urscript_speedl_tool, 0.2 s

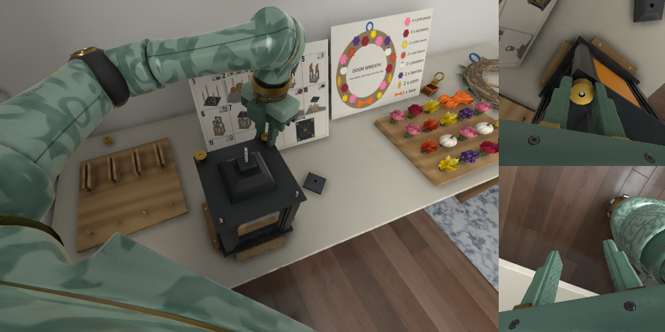R 428 373 -16, 0 100 1, -51 0 -86, 48. L 38 371 337, 0 100 -1, 69 -1 -72, 23. Base. Head 24 55. Camera 574, 0 82 57, 100 0 0

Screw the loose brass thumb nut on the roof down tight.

speedl(in_tool([0.000, 0.000, 0.000, 0.00, 0.00, 0.00]), a=5) # right
rq_move(143) # right
speedl(in_tool([0.000, 0.000, 0.000, 0.00, 0.00, 0.00]), a=5) # left
rq_move(162) # left
set_base([0.000, 0.000, 0.00])
set_head([0.00, 0.00])
